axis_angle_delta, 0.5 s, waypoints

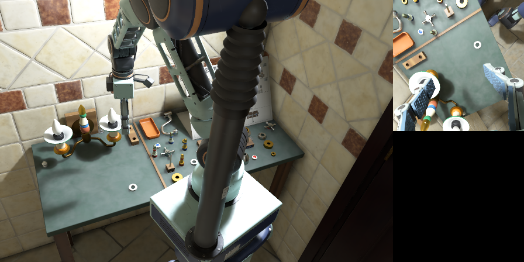R 450 24 266, 1 0 -100, -87 50 -1, 98. Base. Camera -355 473 1049, 53 -52 -67, -64 -76 9

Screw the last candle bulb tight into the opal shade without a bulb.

position: -5.3 0.8 -0.2; rotation: -0.02 0.04 1.00 16.3; gripper: 13.8
base: 0.0 0.0 0.0
